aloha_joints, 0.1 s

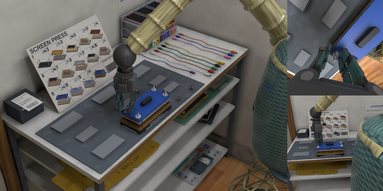R joints 142 -12 37 95 -19 -49 129, 672 186 102, 1 0 -100, -99 -16 0, 33. Torso joints 492. Base. Camera 79 1346 1107, 33 -74 -59, -91 -40 0
[2.480, -0.208, 0.638, 1.652, -0.325, -0.861, 2.250, 0.29, 0.492, 0.000, 0.000, 0.000]

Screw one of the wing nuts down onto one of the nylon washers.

[2.470, -0.183, 0.665, 1.650, -0.369, -0.880, 2.135, 0.29, 0.492, 0.000, 0.000, 0.000]
